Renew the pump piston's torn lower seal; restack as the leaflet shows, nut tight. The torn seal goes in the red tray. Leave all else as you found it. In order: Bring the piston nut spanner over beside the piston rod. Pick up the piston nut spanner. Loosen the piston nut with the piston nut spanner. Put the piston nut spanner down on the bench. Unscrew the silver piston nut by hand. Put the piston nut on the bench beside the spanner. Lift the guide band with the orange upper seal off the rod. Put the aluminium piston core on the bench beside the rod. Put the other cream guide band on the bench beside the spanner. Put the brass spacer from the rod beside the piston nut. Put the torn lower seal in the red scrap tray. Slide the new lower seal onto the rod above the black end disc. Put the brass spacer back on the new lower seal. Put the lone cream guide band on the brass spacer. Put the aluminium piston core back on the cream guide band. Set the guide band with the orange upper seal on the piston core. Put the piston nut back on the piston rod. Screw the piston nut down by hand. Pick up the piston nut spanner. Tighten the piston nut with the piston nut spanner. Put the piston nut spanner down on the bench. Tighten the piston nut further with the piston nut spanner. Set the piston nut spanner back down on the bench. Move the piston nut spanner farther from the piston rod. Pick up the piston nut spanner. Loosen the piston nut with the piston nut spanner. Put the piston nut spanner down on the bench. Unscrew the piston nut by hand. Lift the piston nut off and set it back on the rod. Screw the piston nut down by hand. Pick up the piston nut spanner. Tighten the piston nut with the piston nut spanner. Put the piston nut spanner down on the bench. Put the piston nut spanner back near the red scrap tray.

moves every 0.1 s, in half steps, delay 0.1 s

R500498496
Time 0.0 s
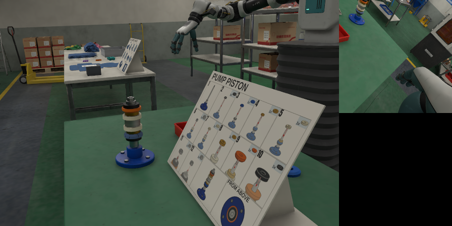C517 R519535624500600500417500444096t515488623i521606624m504606625r487607622l472604602e590492701

hold
R500500496500498500500
R502502493500494500500
R503506486497488499500
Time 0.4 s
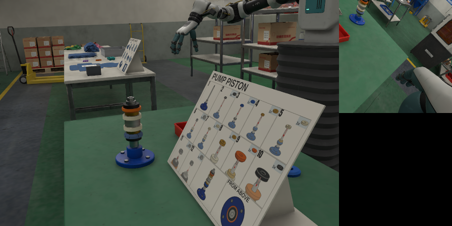C517 R519535624500600500418500443096t515488623i521606624m504606625r487607622l472604602e590494701

R503510480495482498500
R504512473493476498500
R507514463494472500500
R512514448492466501500
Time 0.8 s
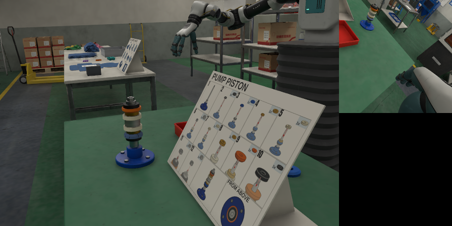C517 R520537620501600496426498433096t515488623i521606624m504606625r487607622l472604602e591502698

R515514434488460503500
R518508424484456504500
R519502417484454508500
R521496410483452511500
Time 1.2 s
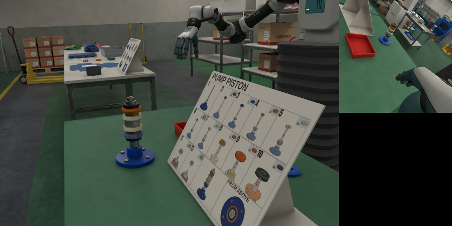C517 R523540607501599488446491416096t515488623i521606624m504606625r487607622l472604602e590518687

R523490410481454512500
R522486414482456514500
R521482423482462514500
R520482436485470512500
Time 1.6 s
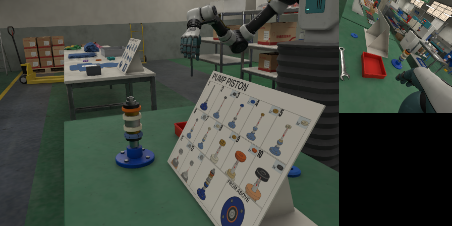C517 R527538590498597476475477406096t515488623i521606624m504606625r487607622l472604602e589530671

R516484453488478509500
R511488472494486507500
R506492487497494503500
hold
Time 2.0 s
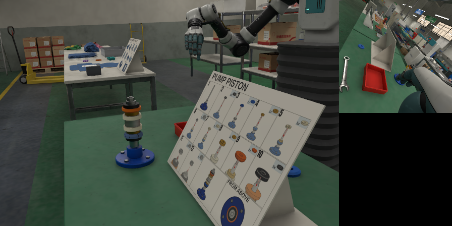C517 R529536582497595470490469405096t515488623i521606624m504606625r487607622l472604602e588533662

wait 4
R504496499
hold
R504496499
R504496499
hold
hold
Rm500499500
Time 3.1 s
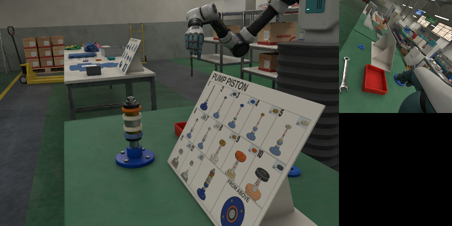C517 R529536582497595469490469405096t515488623i521606624m504606625r487607622l472604602e588534661

Ri498500500m500485500r500492501l500499501
Ri496500500m500453485r500462496l502480507
Ri495500500m501446465r502438471l505448498
Rm502461454r503449450l507439471
Ri498500500m502484466r503477453l505462452
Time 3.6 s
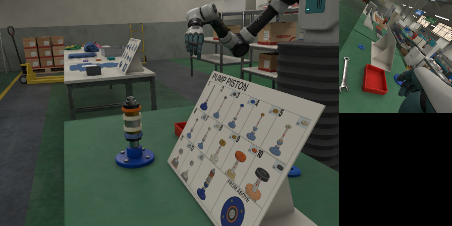C517 R529536582497595469490469405079t515488623i517606624m504559609r487563614l474577609e588534661

Rl502489465
Rr500500492l500501484
hold
R504492499r500500499
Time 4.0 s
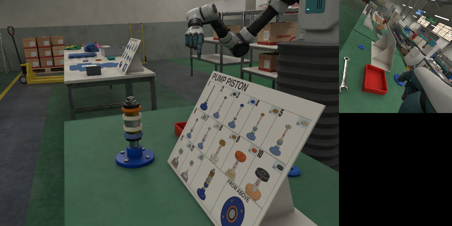C517 R529536582497595469490469405071t515488623i515605624m506543575r490540567l479539562e588534661

R504480499l500500499e500480504
R502466499e500466504
R502462499e501460504
R504480499e501476504
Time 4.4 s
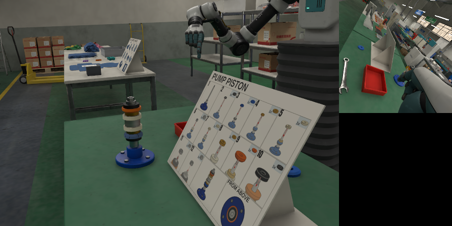C517 R529532582497595469490469405072t515488623i515606624m506543575r490540566l478539560e588531661

R504494499
hold
hold
hold
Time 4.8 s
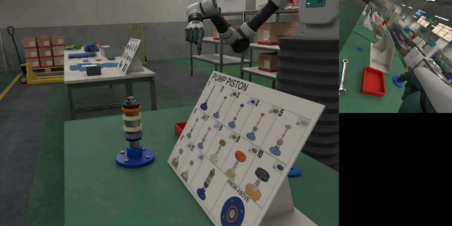C517 R529530582497595469490469405072t515488623i515606624m506543575r490540566l478539560e588528661

hold
B500500501
B500499505
B499496513
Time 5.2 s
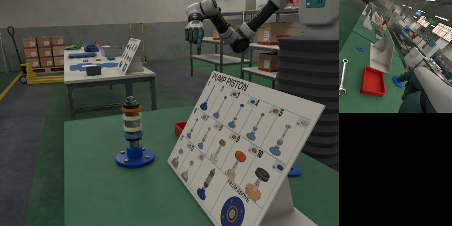C517 R529530581497595469490469405072t515488623i515606624m506543575r490540566l478539560e588528661

B498494522
B498491530
B498489538
B497487546
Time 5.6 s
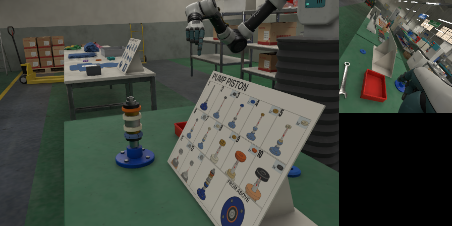C517 R530530575499595469496469405072t515488623i515606624m506543575r490540566l478539560e584528659

B496486554
B496484559
B496481566
B496480571
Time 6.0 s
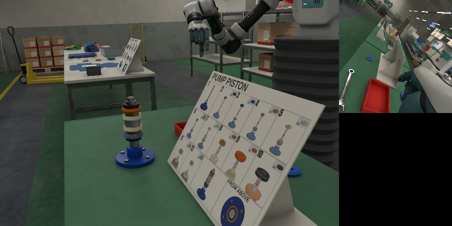C517 R534530560504595469511469406072t515488623i515606624m506543575r490540566l478539560e574528652

B496479576
B496478581
B495476584
B495476586
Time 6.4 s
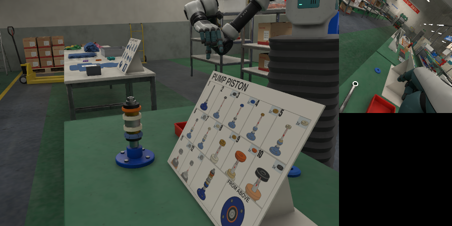C517 R542530540510595471532469410072t515488623i515606624m506543575r490540566l478539560e562528639

B495476587
B496476588
B495475589
B495475587
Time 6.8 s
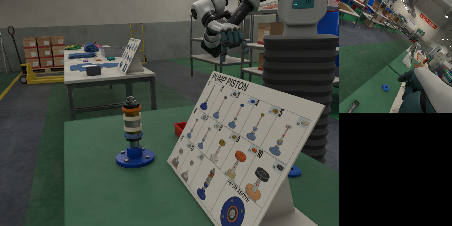C517 R557530520517595474553469421072t515488623i515606624m506543575r490540566l478539560e552528621

B495476586
B496477584
B496478580
B496479575
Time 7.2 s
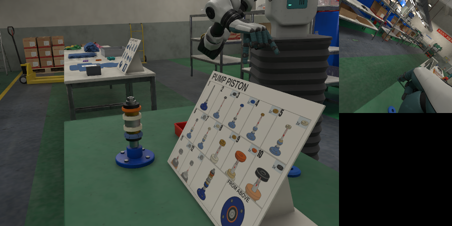C517 R578530503523595480572469438072t515488623i515606624m506543575r490540566l478539560e546528596

B495480571
B496482564
B496483560
B497486552
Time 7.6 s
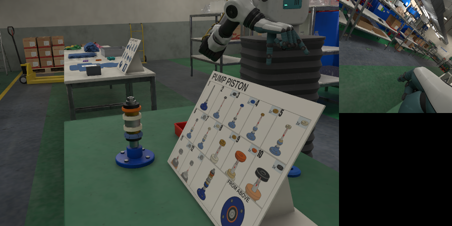C517 R593530496526595484582469451072t515488623i515606624m506543575r490540566l478539560e545528584

B497488545
B498490537
B498492528
B499494521
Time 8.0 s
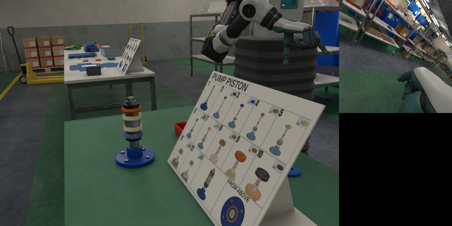C517 R605530492528595487587469461072t515488623i515606624m506543575r490540566l478539560e547528573

B499497512
hold
hold
hold
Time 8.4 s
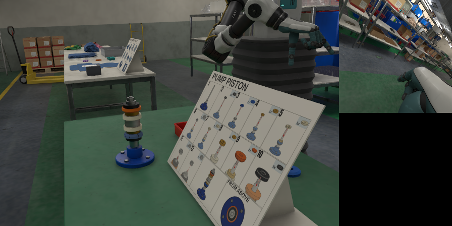C517 R608530491529595488588469464072t515488623i515606624m506543575r490540566l478539560e548528570

hold
hold
R494506507500496500500t500503501i500497501
R486516514501492502500t500512502i500489502
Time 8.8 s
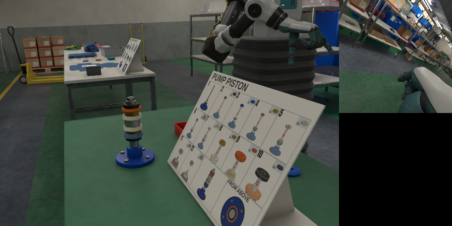C517 R608530491529595488588469464071t515488623i515605624m506543575r490540566l478539560e547528570

R472534526501484504500t500511501i500489501
R457546534502478506500t500511499i500487496
R449556539503472507500t500508496i500489491
R446560543501470508500t500510490i501487483
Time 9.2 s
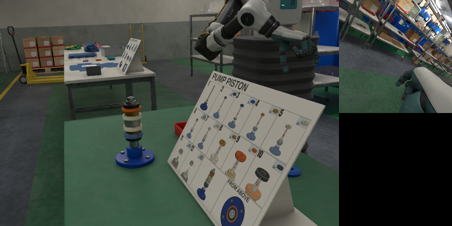C517 R601538496527596492592472474049t515502624i515588623m506543575r490540566l478539560e540526573

R448562542500470506500t501512484i501489487
R448562542500470506500t501510486i501490492
R448560542501470508500t501512492i501492498
R447562545501470508500t499504498i500498499m500500499r500500499l501500499
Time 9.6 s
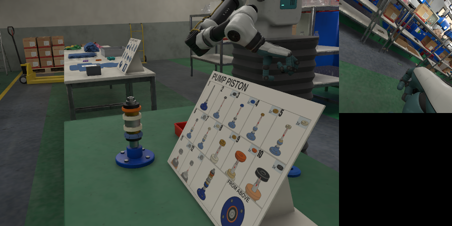C517 R590551504524597498597476494027t517517608i517573608m506543575r490540566l478539560e531521578

R447562545501472508500t500512497i501490497m500500497r500500497l501500498
R447562545501472508500t500502499i500498500m500501500r499500500l501500500
R446562543501470508500i500500501m500500501r500500501l500500501
R446562543498470507500t500498501i500501501r500500501l500500501
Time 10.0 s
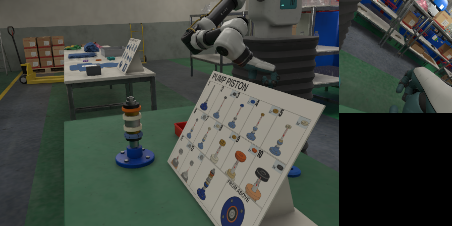C517 R579563513518598502597481512015t517525606i517567607m506544573r490540565l479539559e528519582

R448560542498470507500i500501501
R448562544498470507500
R450560543498472507500
R453556540498474507500i500501500
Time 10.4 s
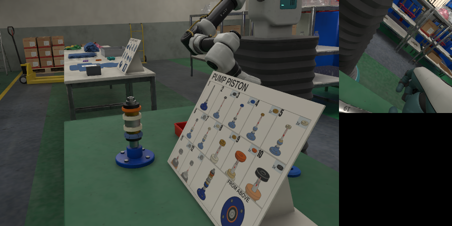C517 R568576521514599504594486532017t516524606i517569608m506543574r490540566l479539560e527521585

R462542530498480507500
R476528520500486504500
R489512511499492503500
hold
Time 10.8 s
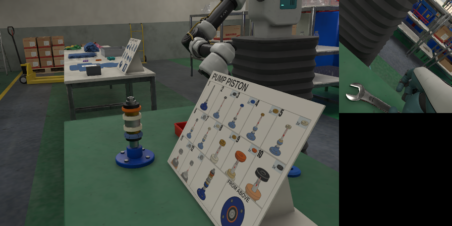C517 R561585526510599505589489544017t516524606i517570608m506543574r490540566l479539560e528523587

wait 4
R502496499
hold
hold
hold
R509512496
R518528491500498500500
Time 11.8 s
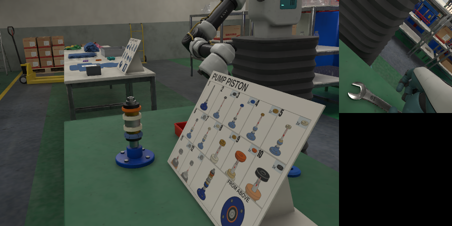C517 R561585526510599504589490544017t516524606i517570608m506543574r490540566l479539560e529524587

R527550487500496500500
R530562484501496502500
R525568488501496502500
R515560494
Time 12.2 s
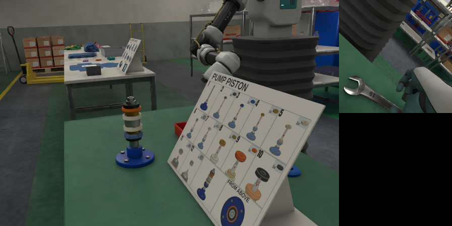C517 R565595524509599505588489546017t516524606i517570608m506543574r490540566l479539560e542532583

R504542500
R501526502
R501510502
hold
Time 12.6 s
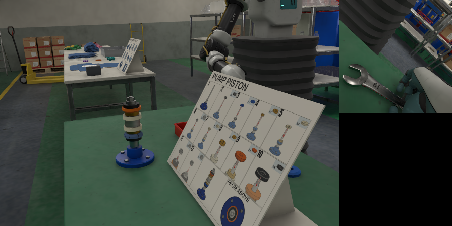C517 R566603523509599505588490547017t517525605i517570608m506543574r490540566l479539560e546534581

Rt501504502i500495500
hold
R503506503i500495500
Ri501495500
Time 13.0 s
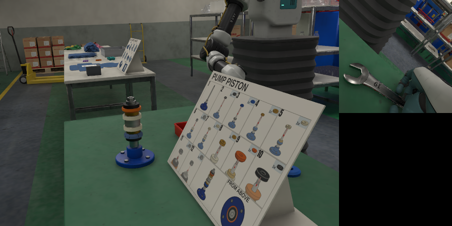C517 R566603523508600504588491547012t517527605i517565608m506543574r490540566l479539560e546534581

Rt501502501i501495500
Rt501502501i500500499
Rt501503501
Rt500501501i500496499m500500499l500500499
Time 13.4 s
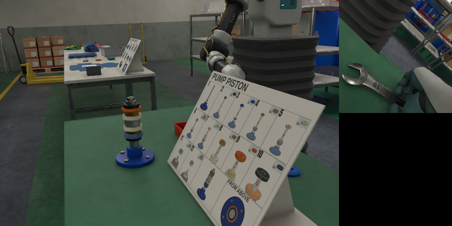C517 R566603523508600504588491547008t517530605i518563608m506543574r490540566l479539560e547534581

Rt501504499i501492497m500500497r500500497l500500497
Rt501506499i502489496
Rm500500497r500500497l501501497
Rt501507498m500500497r500500497l501501497
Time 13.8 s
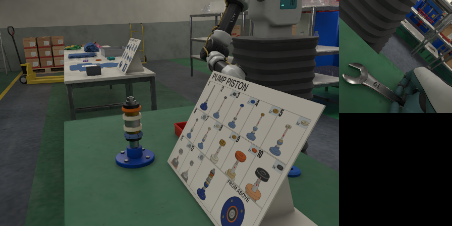C517 R566603523508600505588490547005t517531604i518561607m507543571r490540563l479539557e547534581

Rm500500497r500500497
Rt501506498i502490496m500500497r500500497l500500498
hold
Rm500500497r500501497l500500498
hold
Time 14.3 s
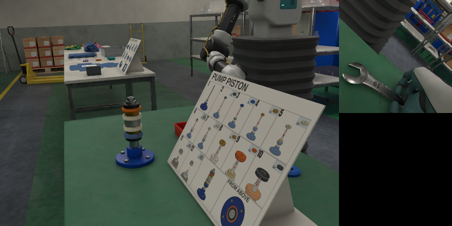C517 R566603523509600505588490547005t518533604i519561608m507543567r490540559l479540554e547534581

Rm500500497l500501498
hold
Ri501489495m500501498r499501499l500501499
R501500504
R501496504
R503486503m500501500r500502499
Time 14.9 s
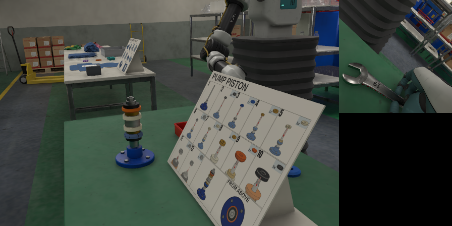C517 R566603523509599505588490547005t518533605i518561608m507544563r490542556l478541551e547534581

R503474503
R502452499500502500500
R497434493500506500500t500503498i502492496
R493416477500514500500t499500499i501495497m500499502r500499502l500500501
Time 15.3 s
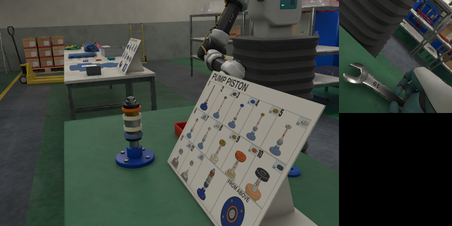C517 R566597523509599505588490546006t518532606i518561608m507545563r490543556l478541551e544533582

R491408461500522500500m500499503r500499503l501499502
R486400443500530500500m500499504r500499503l501499503
R485398435500534500500r500499503
R484396431500538500500t500503498m500500502l500500502
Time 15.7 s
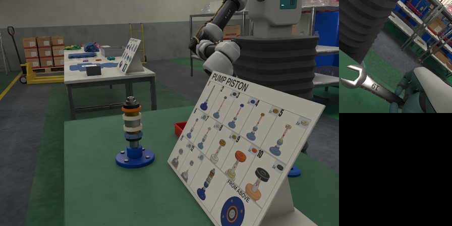C517 R564580514509600504594490532006t517531607i518560607m507544567r490542559l479540554e535526580

R486394430499538498500t501505497i501495498l500500501
R483394429499540498500t501506497i501494499r500500499
R483394429500540500500i501494498m500500499l500500499
R483394429500540500500t500507496i501493498m500500498
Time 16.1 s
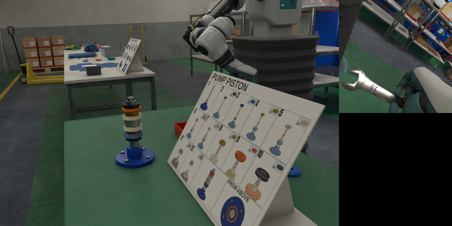C517 R561560500511599501599489507005t518531607i519559608m507544568r490541560l478540555e529516575

R486394430498538501500t500508495i501493497r500501498l501501498
R484396431498538501500
R484396431500538500500t501509494i501492496m500501498
R483396429500538500500
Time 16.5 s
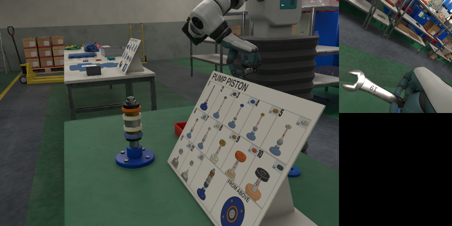C517 R557541486510599498598489481005t517531608i518559608m507544566r490542558l479541553e528509568

R484398431500538500500t501510493i502491496m500501498r499501498l500500499
R479406431498540501500
R476416434499540503500
R480436448499532503500
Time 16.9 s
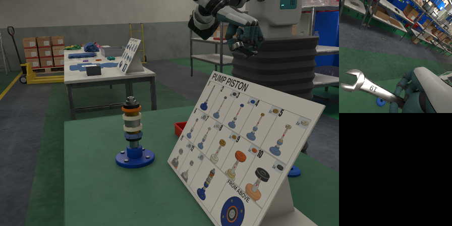C517 R553522472510599496589489456006t517531608i519559608m507545564r490543556l478541552e534503558

R487458466500522500500
R494480485
hold
hold
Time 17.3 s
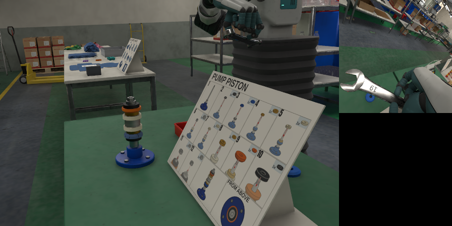C517 R550515465509599495582489444006t517531608i519559608m507545563r489543556l478541552e539499551

hold
R501494504498500501500
Ri500492497m500500499l500501499 B499500500
B493502501
R502496506 B481505503
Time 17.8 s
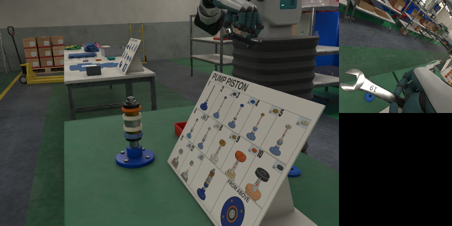C517 R550515465509599494583489445006t517531608i518559608m507545563r489543556l478542551e539499551

B467509504
B455512506
B445515507
B438517508
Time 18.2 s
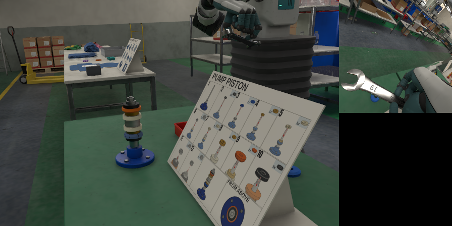C517 R551516475509599495583490446006t517531608i518559608m507545563r489543556l478542551e538500563

B436518508
B438517508
B443515508
R502500495 B450513507
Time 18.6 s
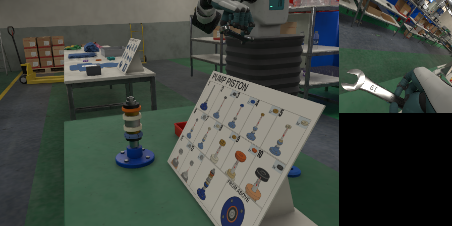C517 R554515502509599494584489448006t517531608i518559608m507545563r489543556l478542551e539499587

B461511505
B475507503
B488503501
B496499501
